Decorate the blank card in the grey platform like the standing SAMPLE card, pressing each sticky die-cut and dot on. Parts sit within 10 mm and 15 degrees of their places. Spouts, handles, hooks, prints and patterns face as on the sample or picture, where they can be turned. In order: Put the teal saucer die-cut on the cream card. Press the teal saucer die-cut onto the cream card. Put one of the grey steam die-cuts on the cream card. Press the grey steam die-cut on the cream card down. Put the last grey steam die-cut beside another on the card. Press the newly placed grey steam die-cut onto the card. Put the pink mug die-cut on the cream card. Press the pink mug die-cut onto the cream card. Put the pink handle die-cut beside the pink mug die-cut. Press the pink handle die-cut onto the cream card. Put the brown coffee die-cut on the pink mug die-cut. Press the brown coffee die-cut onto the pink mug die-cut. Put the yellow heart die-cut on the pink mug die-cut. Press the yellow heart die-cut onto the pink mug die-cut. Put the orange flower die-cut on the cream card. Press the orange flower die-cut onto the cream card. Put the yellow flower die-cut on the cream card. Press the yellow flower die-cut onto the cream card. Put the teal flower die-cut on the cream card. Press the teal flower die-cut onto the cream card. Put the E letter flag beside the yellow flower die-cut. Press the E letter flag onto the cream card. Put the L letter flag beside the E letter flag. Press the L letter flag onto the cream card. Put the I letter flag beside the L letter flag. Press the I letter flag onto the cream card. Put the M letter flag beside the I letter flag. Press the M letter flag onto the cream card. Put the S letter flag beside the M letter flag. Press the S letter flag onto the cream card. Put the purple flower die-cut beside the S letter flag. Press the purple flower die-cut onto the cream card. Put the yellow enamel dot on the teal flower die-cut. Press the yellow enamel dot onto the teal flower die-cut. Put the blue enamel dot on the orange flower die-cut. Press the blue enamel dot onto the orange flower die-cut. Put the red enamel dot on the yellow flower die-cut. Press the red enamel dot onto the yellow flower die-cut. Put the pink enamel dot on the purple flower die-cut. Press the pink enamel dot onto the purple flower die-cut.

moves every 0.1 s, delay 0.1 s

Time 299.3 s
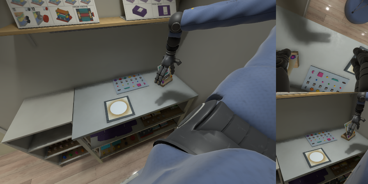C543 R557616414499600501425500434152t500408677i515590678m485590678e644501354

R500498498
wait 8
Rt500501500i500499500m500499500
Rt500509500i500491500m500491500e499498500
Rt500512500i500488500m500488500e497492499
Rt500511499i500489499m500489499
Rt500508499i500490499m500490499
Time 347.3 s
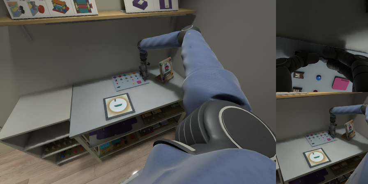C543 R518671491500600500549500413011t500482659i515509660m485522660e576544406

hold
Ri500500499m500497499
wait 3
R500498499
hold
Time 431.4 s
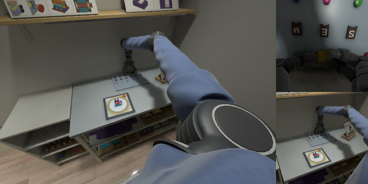C543 R479670505498600504407500463022t500475659i515520660m485520661e534552409

R500496498500497500500
R500495498500497500500
R501495498500497500500
R501495498
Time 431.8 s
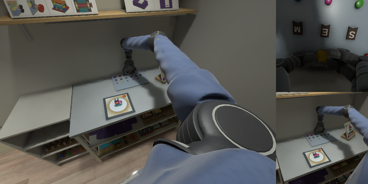C543 R479670505498600504408500460022t500475659i515520660m485519661e534552409

R500496497500499500500t500508497i500494498m500494498
R500497497t500506498
hold
Rt500504499i500497500
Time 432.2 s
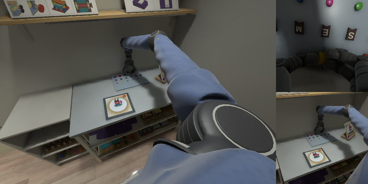C543 R479669505498600504409500458013t500480658i515515659m485515659e534551409

Rt500503499i500499500m500498500
Rt500502499m500499500
Rt500501499i500500501
R501497498
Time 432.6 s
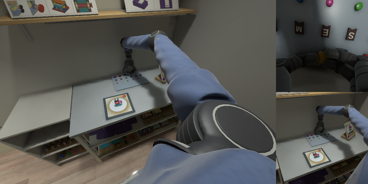C543 R479669505498600504409500458013t500480659i515516659m485515660e535551409

Rt500501499m500499500
Ri500500499
hold
Rm500499499
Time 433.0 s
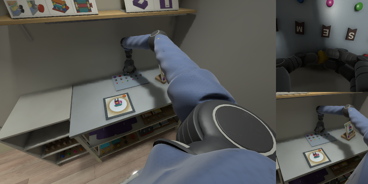C543 R479669505498600504409500458016t500478659i515517661m485516660e535551409

Rt500501499i500499500
R500493496m500499499
R500484493
R501478484t500502499i500498499
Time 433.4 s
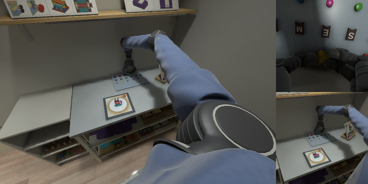C543 R479668505498600504409500458017t500478659i515518661m485517660e535551409

R502479472m500498499e525484500
R503484461
R503490451499500499500
R503495446
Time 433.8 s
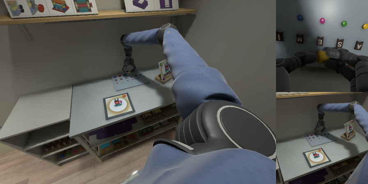C543 R480660495498600504409500458017t500477659i515518660m485517660e550542409

R502498445
R502499445498500500500e530499496
R502499444e526499496
R503498444e524502496
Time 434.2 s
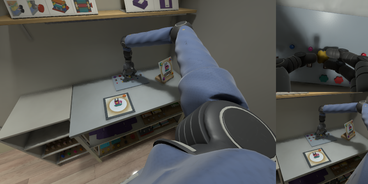C543 R481659472499600504409501458017t500477659i515518660m485517660e567540408

R503499444498501500500e521503496
R502499445e519503496
R502499445e517503496
R502499444498500499500
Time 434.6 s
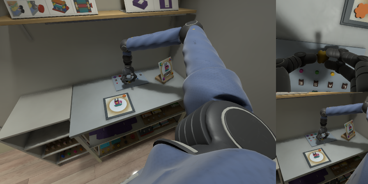C543 R482659449499600503409500459017t500477659i515518660m485517660e578540405

R503499444
R502499446
R503500445e511502497
R503499445
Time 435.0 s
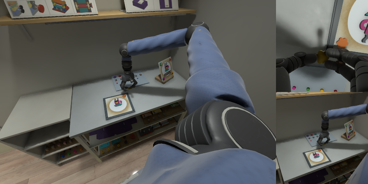C543 R483659425499600503409501459017t500477659i515518660m485517660e585540404

R502499445
R502499445498501499500
R503500446e500502501
R502502450e497501501
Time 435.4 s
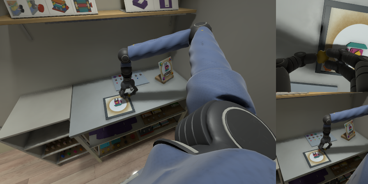C543 R484659402500600502409501459017t500477659i515518660m485517660e587540403

R501504455e497503502
R501508465498500500500e498506502
R501511477
R501511487
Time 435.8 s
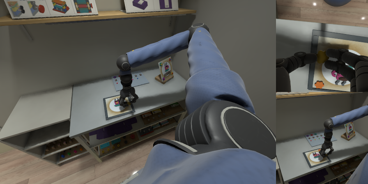C543 R485662383500600501408500460017t500477659i515518660m485517660e585542404

R500505494
hold
hold
hold
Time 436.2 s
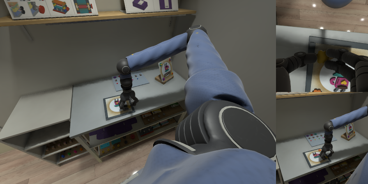C543 R486666380500600500408500460017t500477659i515518660m485517660e584544405

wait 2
R499499500
hold
R500499499
hold
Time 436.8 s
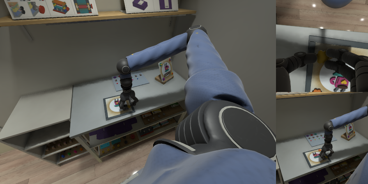C543 R485666380500600500408500460017t500477659i515518660m485517660e584544405

hold
R500503498
R500507497
R500509498
R500508499
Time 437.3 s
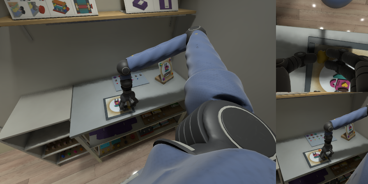C543 R485668380500600500408500460017t500477659i515518660m485517660e583545405

R500505499
R500502498
R500500498t500501500i500499500m500499500
Rt500499500i500501500m500501500
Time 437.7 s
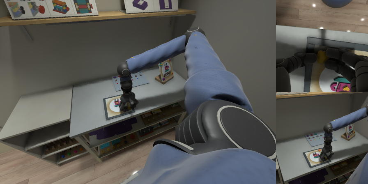C543 R485671380500600500408500460017t500477659i515518660m485517660e583547405

R500499499t500498500i500502500m500502500
Rt500496500i500504500m500504500
Rt500496500i500504500m500504500
Rt500495500i500506499m500507499
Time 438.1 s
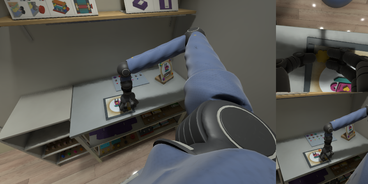C543 R485671380500600500408500460024t500474659i515521661m485520661e583547405

Rt500496500
Rt500497500
Ri500501500m500501500
hold
Rt500501500
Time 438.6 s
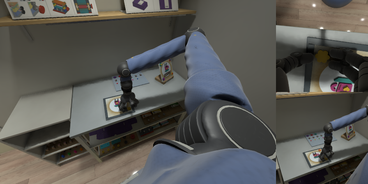C543 R486671380500600500408500460033t500470658i515526660m485526660e583547405

Rt500502500
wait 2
R499493499
R498489498
R489491493499500502500t500502500
R480496490498500504500
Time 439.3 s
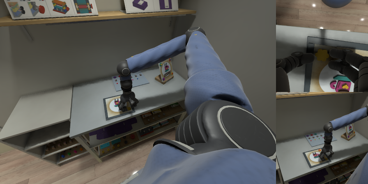C543 R485669380500600500408500460032t500471658i515526660m485526660e583546405

R484501492499500503500t500501500
R494505496e500502501
R499506499500500501500e501503499
R500505499e503503499
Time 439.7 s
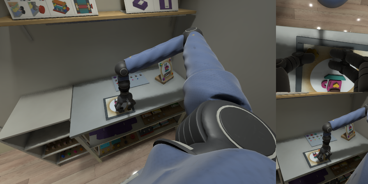C543 R480669377496600498409496460030t500473659i515526660m485526660e580547406

hold
hold
Rt500499502
hold
R500500499
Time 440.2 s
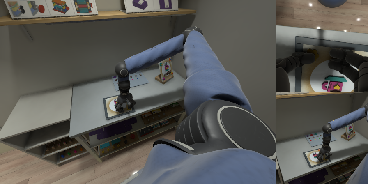C543 R479670377496600498409496460030t500474657i515526660m485526660e580546406

R500492501t500499503
R499483505t500496503i500502500m500502500
R498477516t500497500
R497477527m500502500
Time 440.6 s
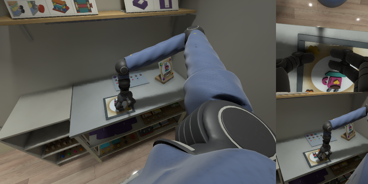C543 R479665379495600498409495460033t500471660i515527660m485527660e581545405

R496484539501501499500t500500499
R494491547e500494499
R493496551e497495500
R494498552e496499501
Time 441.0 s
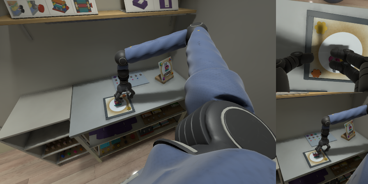C543 R477659398496600499408496461035t500470659i515528660m485528660e583540405

R494498551502500500500e494499502
R494499552
R494498552502501500500
R494498552
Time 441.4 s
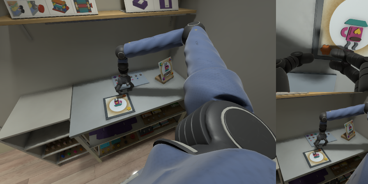C543 R474660421496600499408496461035t500471659i515528660m485528660e580540405

R494499551502501499500e482498504
R494499552
R493498552
R493498552502500500500
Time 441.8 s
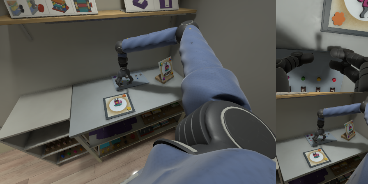C543 R472659444497600500408497462035t500471659i515528660m485528660e572539407

R494499551503501500500
R494499551e469500504
R494498552
R493497552502500499500
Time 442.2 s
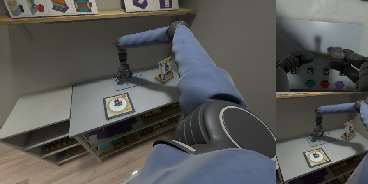C543 R469659467497600501407498462035t500471659i515528660m485528660e561540408

R494499551
R494501549503501499500
R495503544
R495505537
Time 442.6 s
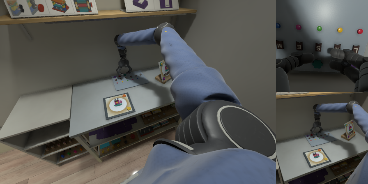C543 R467660490498600502407499463035t500471659i515528660m485528660e543542409

R497510525
R498513514
R499508505
hold
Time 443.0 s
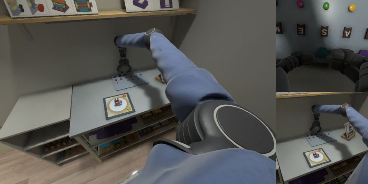C543 R466665500499600503407500463035t500471659i515528660m485528660e528548408

hold
hold
R500499498
hold
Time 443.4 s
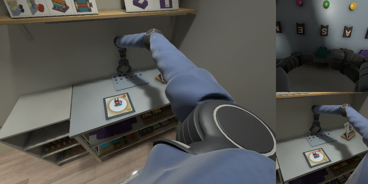C543 R466665500499600504407500463035t500471659i515528660m485528660e528549409

hold
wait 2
R500503497
R500508497
R501510498
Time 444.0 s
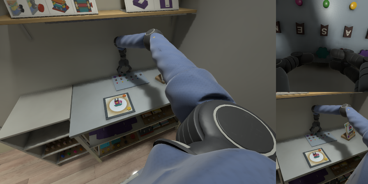C543 R466666500499600504407500463035t500471659i515528660m485528660e528549409

R501508499
R500505498
R500503497
hold
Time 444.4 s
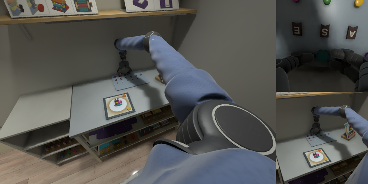C543 R466670500499600503407500463035t500471659i515528660m485528660e527552408

hold
Rt500505500i500496501m500496500
Ri500490501m500490500
Rt500505500i500495501m500495500
